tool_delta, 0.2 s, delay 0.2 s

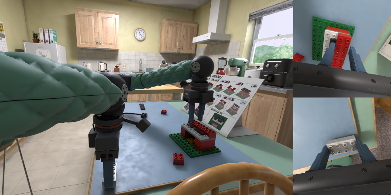R -86 269 316, 0 100 0, 16 0 -99, 63. L 211 211 558, 0 100 1, 95 0 32, 34. Camera 309, 1 22 97, 100 -3 0

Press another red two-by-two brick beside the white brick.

R561470465500500497490 L572502488500499513500
